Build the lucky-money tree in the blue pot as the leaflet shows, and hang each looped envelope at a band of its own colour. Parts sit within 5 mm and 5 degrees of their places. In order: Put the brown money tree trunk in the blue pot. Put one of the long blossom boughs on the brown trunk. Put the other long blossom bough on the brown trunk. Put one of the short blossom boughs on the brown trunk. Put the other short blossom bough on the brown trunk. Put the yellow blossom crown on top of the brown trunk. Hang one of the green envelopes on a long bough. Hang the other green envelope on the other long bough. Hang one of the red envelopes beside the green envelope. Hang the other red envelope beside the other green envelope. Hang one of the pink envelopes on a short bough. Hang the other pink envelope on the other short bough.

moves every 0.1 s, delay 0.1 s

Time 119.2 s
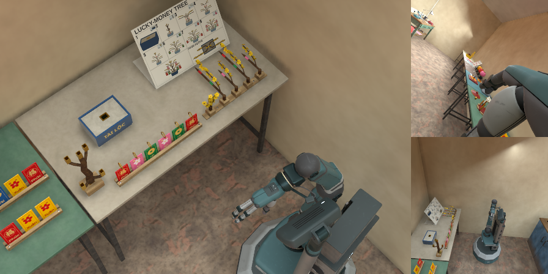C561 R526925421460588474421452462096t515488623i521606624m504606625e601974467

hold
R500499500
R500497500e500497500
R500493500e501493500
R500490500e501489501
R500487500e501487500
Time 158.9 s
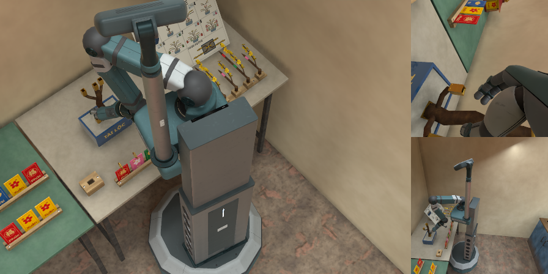C561 R396991558477574563403490476046t515516624i521577626m504578626e407871551

R555504528491525509500m500499500
R554505531493526508500
R553505533494526507500
R552505535495527506500
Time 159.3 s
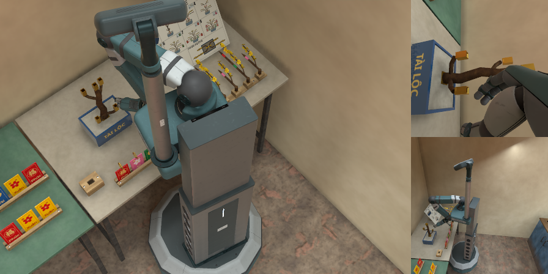C561 R420993568489580559404477514045t515517624i521577626m504577626e419883571

R552505535495527506500
R552506535495528505500
R553506535495528505500
R554506534495528505500
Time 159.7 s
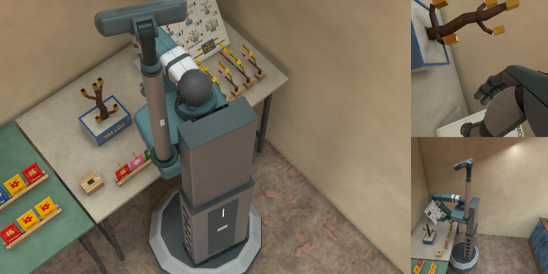C561 R443996582505584554420471552045t515517624i521577626m504577626e441887589

R554507534495528506500
R554507534494528506500
R555507533494528507500
R556507531494527507500
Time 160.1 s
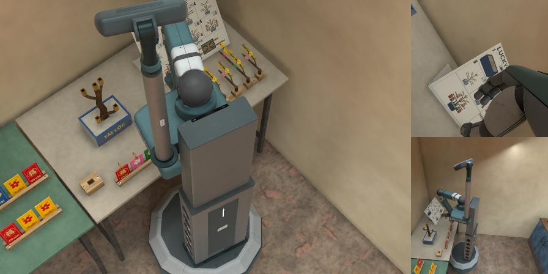C561 R466999595516589542451470582045t515517624i521577626m504577626e469883598

R557508529494526508500
R558508529493526508500
R559509527493526509500
R560509525493525510500
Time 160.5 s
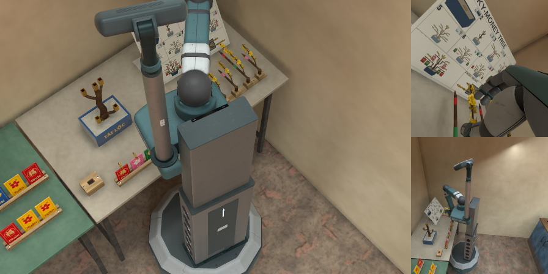C561 R490999606518595527490475596045t515517624i521577626m504577626e494877597

R560510523493525511500
R561511521494525511500
R561511519494524511500
R559512516494523512500
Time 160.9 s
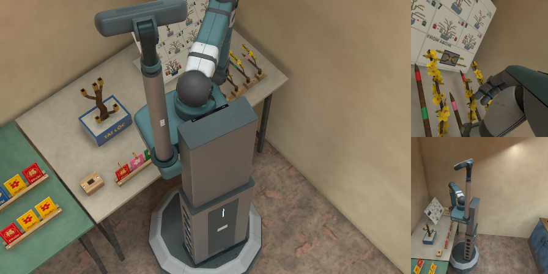C561 R515999614508599513530485594045t515517624i521577626m504577626e513872592

R555513513495522511500
R545514509496518509500
R533514506497513507500
R518508502498507504500
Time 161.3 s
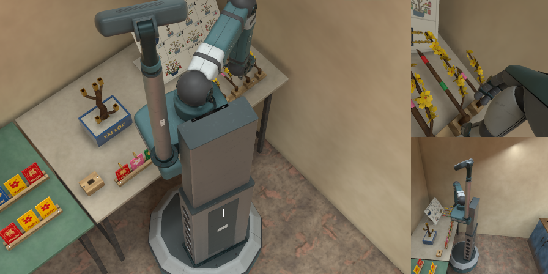C561 R535999618495600506557498582045t515517624i521577626m504577626e524875587

R507502500
hold
hold
hold
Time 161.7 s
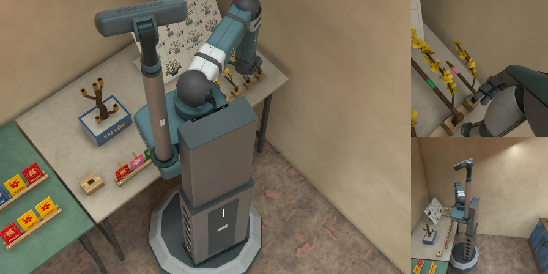C561 R538999619493600505561501580045t515517624i521577626m504577626e525875586

hold
R498513500t500505500i500494500m500494500
R497524501501499499500
R497525501i500494500m500494500
R498520501t500504500i500493500m500494500
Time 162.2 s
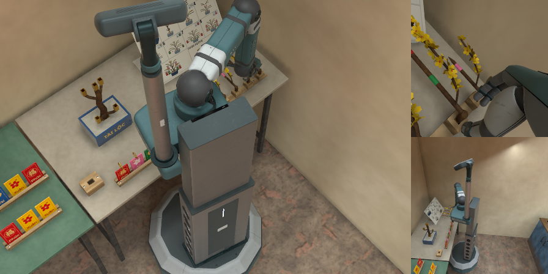C561 R538999619493600505560500580036t515521624i521572626m504572626e525883587

R499516501t500504500i500493500m500494500
R499514500500500500500t500504500i500493499m500494499
R499508500t500504500i500493499m500494499
Rt500504500i500494500m500494500
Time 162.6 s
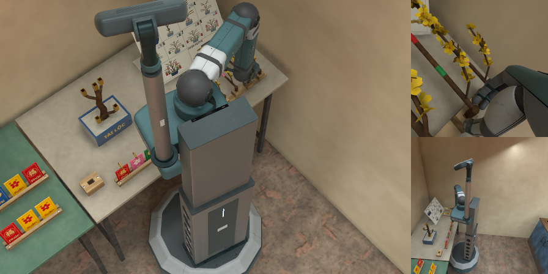C561 R537999619493600505560500580025t515525624i521564625m504565625e524889587

Rt500504500
Rt500505500i500496500m500495500
R500500500t500505500i500494500m500495500
Rt500505500i500497500m500495500
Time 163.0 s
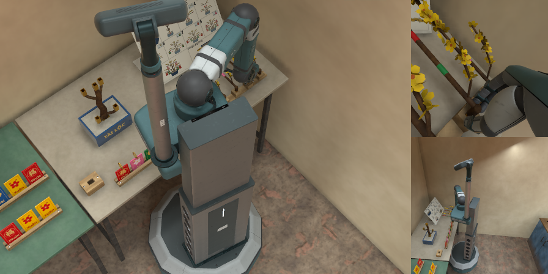C561 R537999619493600506560500580014t515530624i521559626m504559625e524889587

Rt500505500i500500499m500495500
Rt499500500m500494500
Rt500504499i500494498m500499499
Rt501510497i499489497m500498498
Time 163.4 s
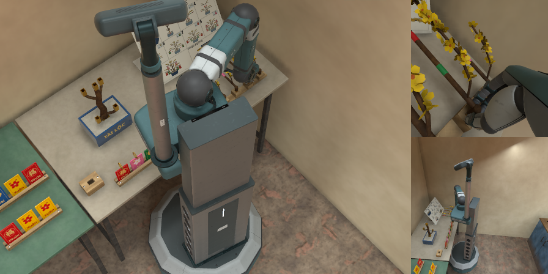C561 R537999619493600506560500580009t515532625i521559625m504553626e524889587

Rt501513496i499488497
R500498500
R500496500
R500491500m501498499
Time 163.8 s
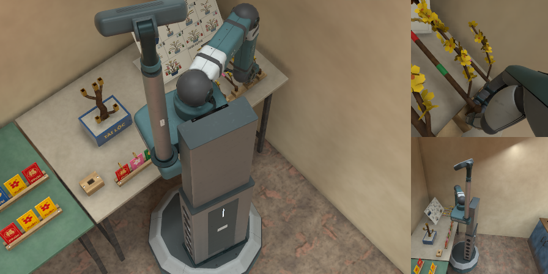C561 R537999619493600506560500580007t515533624i521557626m504553625e524888588

R500485500
R499476499
R497468499500499500500
R490460496500497499500
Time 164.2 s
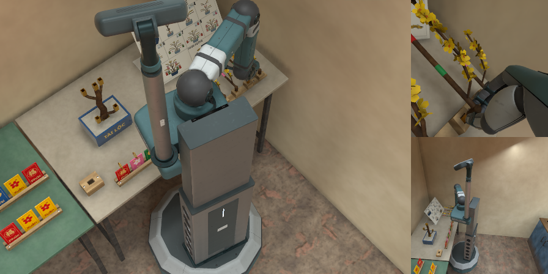C561 R537999619493600506559499580007t515533624i521557626m504554625e524878587

R481455492500495499500t502513496i499489496
R468460486500493499500t502514495i499488495m500497498
R456468480500490498500t502516495i499487495m500496498
R449479475499487498500t502517494i499486495
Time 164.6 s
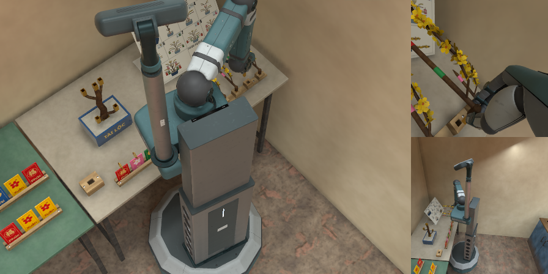C561 R527999615495600506552498585006t515534624i521556626m504554625e517862587

R446488472498486498500
R445494470498485499500
R445497470499484499500
R445500469499483499500
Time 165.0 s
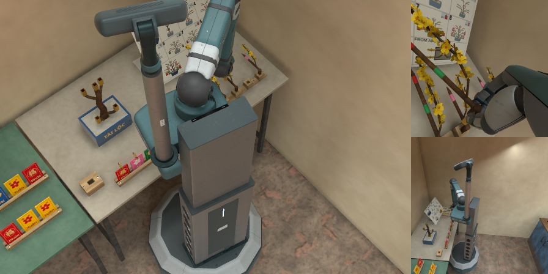C561 R504997603497600503533498594006t515534624i520557626m504554625e503860592

R445502467498482499500
R446503466498480499500
R446503466498479499500
R446503466498478499500
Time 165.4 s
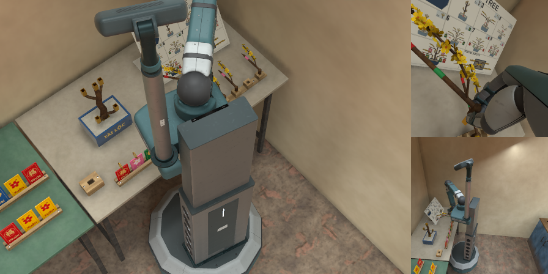C561 R482998589500600500506500600006t515534624i520557626m504554625e483865596

R446502466498476499500
R446502465498475499500
R446502465498474500500
R445501465498473500500
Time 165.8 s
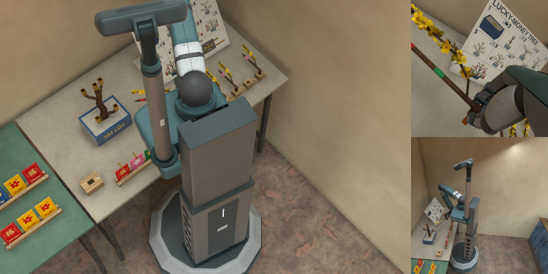C561 R457999574502600497465504594006t515534624i520557626m504554625e454869592

R445500465498472500500
R445499466498473500500
R444498466498474500500
R443495467497476500500
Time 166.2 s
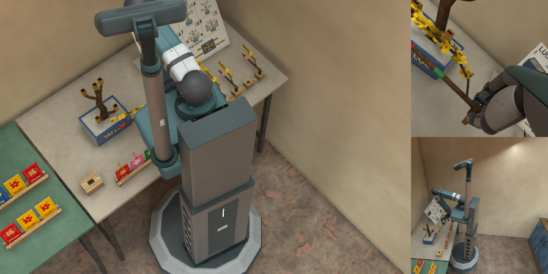C561 R434998560505600496432506573006t515534624i520557626m504554625e426866575

R443493469497479500500
R442490472497483501500
R442488475497487502500
R441484481497492503500
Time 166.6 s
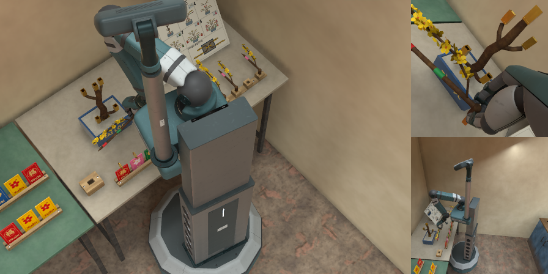C561 R413995551506600494416508554006t515534624i520557626m504554625e413855553

R442480488496496504500
R446477498496502506500t503516495i500485494
R452478507496507507500t503513496i500486495m500497499
R464488514496509507500t502511497i500488496m500498500
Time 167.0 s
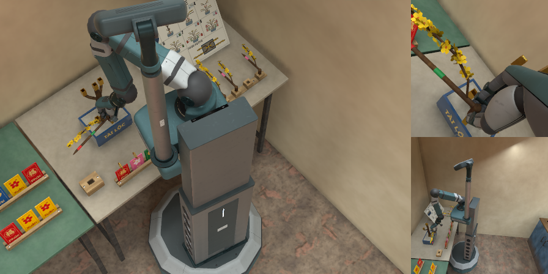C561 R389987549500599490414505552006t515534624i521556626m504554625e414844543

R477498516497509506500
R488502510498506504500
R496501504m500499499
hold
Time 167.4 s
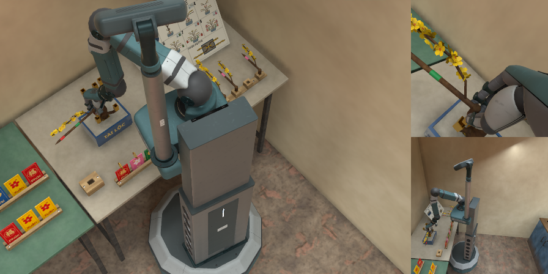C561 R380985554492599486420501560006t515533624i522556626m504553625e414846545

hold
hold
hold
R502502500498505504500t504512497
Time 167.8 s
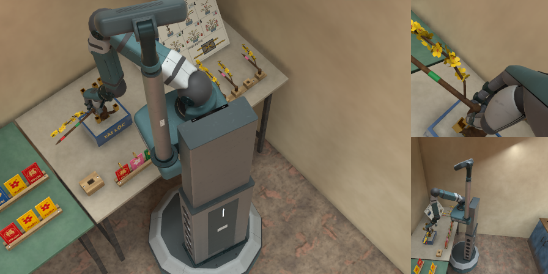C561 R381985554491599487420501560006t515534624i522556626m504554625e414846545

R504504501497509508500
R503508502497508507500
R502510501498505505500
R501512501499503503500
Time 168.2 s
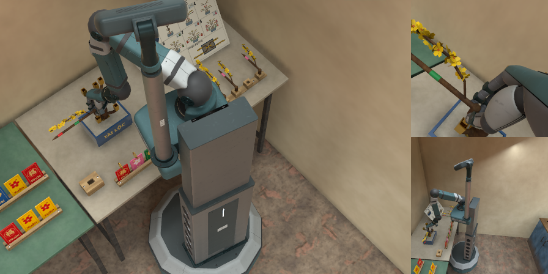C561 R381988554482597484426497568006t515534624i522556626m504554625e412851547

R501514500
R501515500
R500513500
R500508500
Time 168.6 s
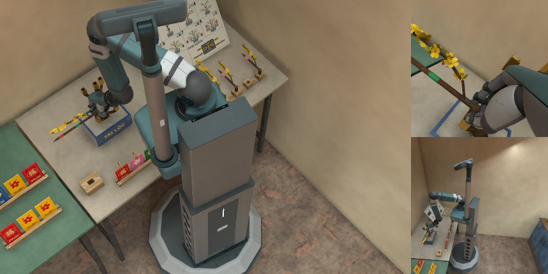C561 R382994555480597484428496569006t515534624i523556626m504554625e410858548

R500503499
Rt504512496i498488495
Rt504514495i498486494
Rt503511497i498489496
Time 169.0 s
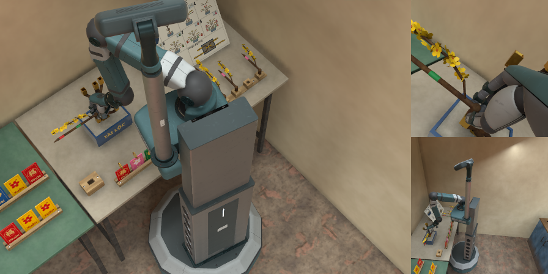C561 R382995555479597485428496569006t515534624i522556626m504554625e410858549

Rt501504499i499496499m500499500
R500500498t500499500i500501500m500501500
Rt500497500i500503500m500504500
R500497498t500495500i500505500m500506500
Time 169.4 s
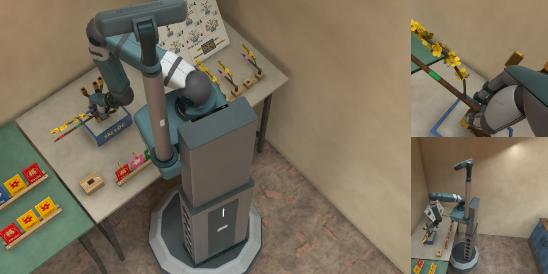C561 R382995555479597484428496569009t515532624i523558627m504555625e409858549

R502487494500499500500t500483500i501519499m500515500
R506477489499499500500t500483500i499522498m500518500
R512472483496501499500t500488500i499516499m500517501
R518474479492505498500i498506500m500511501
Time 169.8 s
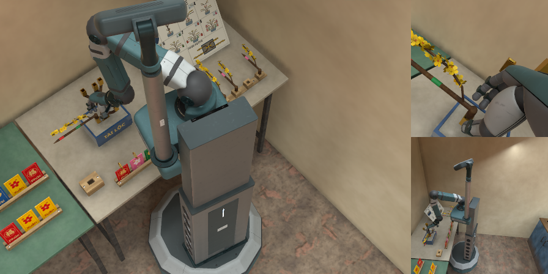C561 R384987550480596482428498569044t515517624i522578625m504573625e412850545

R524488481487511496500i499500500
R529503485483517493500
R531511492482521492500
R531513499484523491500
